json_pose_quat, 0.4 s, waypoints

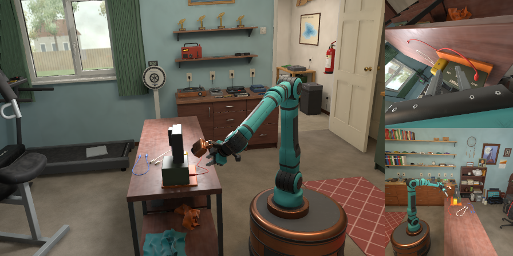R 592 265 100, 49 -60 -63, 14 77 -63, 32. Base. Camera 769 1656 734, -7 -95 -31, -99 9 -5
{"arm": {"position": [0.592, 0.265, 0.100], "rotation": [0.265, -0.020, 0.902, -0.341], "gripper": 0.032}, "base": [0.000, 0.000, 0.000]}

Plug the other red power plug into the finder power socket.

{"arm": {"position": [0.546, 0.114, 0.118], "rotation": [0.221, 0.210, 0.917, -0.259]}}
